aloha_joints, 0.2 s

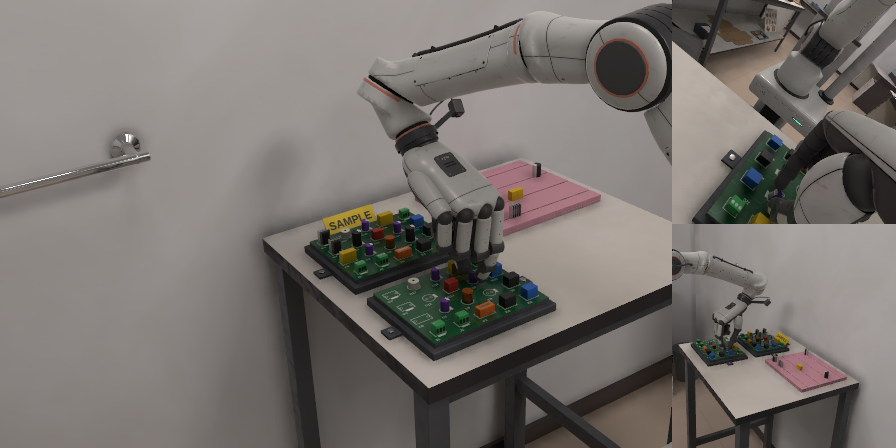R joints -13 35 76 -50 141 132, 534 108 47, -5 -1 -100, -99 -12 5, 1, tips 21 52 176, 24 84 178, 10 64 90, -14 61 80, -31 60 72. Torso joints 348. Base. Camera -331 739 654, 81 -39 -44, -46 -88 -8
[-0.234, 0.604, 1.319, -0.876, 2.457, 2.304, 0.01, 0.021, 0.052, 0.176, 0.024, 0.084, 0.178, 0.010, 0.064, 0.090, -0.014, 0.061, 0.080, -0.031, 0.060, 0.072, 0.348, 0.000, 0.000, 0.000]

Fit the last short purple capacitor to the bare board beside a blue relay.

[-0.236, 0.594, 1.312, -0.908, 2.494, 2.271, 0.00, 0.021, 0.052, 0.175, 0.024, 0.084, 0.177, 0.010, 0.064, 0.090, -0.014, 0.061, 0.080, -0.031, 0.060, 0.072, 0.348, 0.000, 0.000, 0.000]
